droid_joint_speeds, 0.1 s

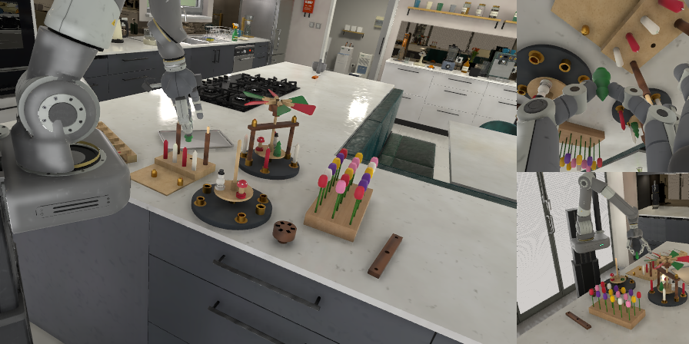R joints 2 19 49 125 -55 49 2, 436 266 192, 25 -6 -97, 46 88 6, 11, tips 0 -20 175, 30 95 176, 0 15 177, -30 96 176. Torso joints 880. Base. Camera -23 -698 569, 56 71 -43, 82 -56 14

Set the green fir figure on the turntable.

[-0.03, -0.03, -0.29, -0.18, 0.11, 0.38, 0.59, 1.00, 0.000, 0.000, 0.000, 0.000, 0.000, 0.000, 0.000, 0.000, 0.000, 0.000, 0.000, 0.000, 0.000, 0.000, 0.000, 0.00]
